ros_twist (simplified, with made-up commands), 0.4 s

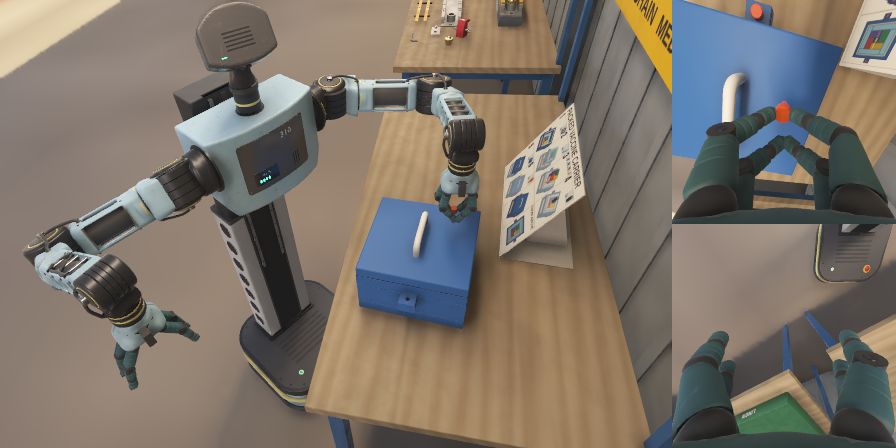R 307 -468 262, 0 0 -100, 0 100 0, 112, tips 19 -66 131, 19 66 131, -19 66 131, -19 -66 131. L 496 227 238, -1 0 -100, 76 65 -1, 10, tips 18 12 129, 19 -15 131, -19 -4 131, -19 5 131. Base. Camera 898 -474 991, -56 45 -70, 70 71 -10

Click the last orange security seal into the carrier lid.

right_twist: {linear: {x: -0.002, y: -0.002, z: 0.000}, angular: {x: 0.00, y: 0.00, z: 0.00}}
right_gripper: {position: 0.112}
right_thumb: {thumb_x: 0.000, thumb_y: 0.000, thumb_z: 0.000}
right_index: {index_x: 0.000, index_y: 0.000, index_z: 0.000}
right_middle: {middle_x: 0.000, middle_y: 0.000, middle_z: 0.000}
right_ring: {ring_x: 0.000, ring_y: 0.000, ring_z: 0.000}
left_twist: {linear: {x: -0.002, y: -0.002, z: 0.001}, angular: {x: 0.00, y: 0.00, z: 0.00}}
left_gripper: {position: 0.000}
left_thumb: {thumb_x: 0.002, thumb_y: 0.000, thumb_z: 0.003}
left_index: {index_x: -0.003, index_y: 0.000, index_z: -0.003}
left_middle: {middle_x: 0.000, middle_y: 0.000, middle_z: 0.000}
left_ring: {ring_x: 0.000, ring_y: 0.000, ring_z: 0.000}
cmd_vel: {linear: {x: -0.006, y: -0.202}, angular: {z: -0.421}}
